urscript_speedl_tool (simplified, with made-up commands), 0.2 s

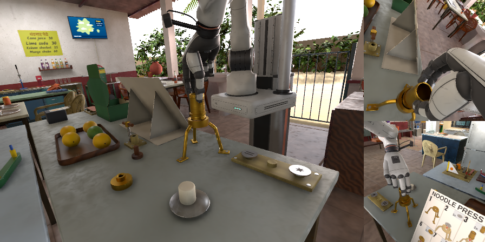R 37 110 616, 1 100 0, -23 0 97, 40, tips 22 34 176, 33 95 178, 8 97 178, -14 61 79, -31 59 72. Base. Camera 1115, -3 30 95, 100 9 0

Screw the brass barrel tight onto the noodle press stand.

speedl(in_tool([-0.001, 0.000, 0.018, 0.00, 0.02, 0.20]), a=5)
rq_move(207)
set_thumb([0.000, 0.000, 0.000])
set_index([0.000, 0.000, 0.000])
set_middle([0.000, 0.000, 0.000])
set_ring([0.000, 0.000, 0.000])
set_little([0.000, 0.000, 0.000])
set_base([0.000, 0.000, 0.00])
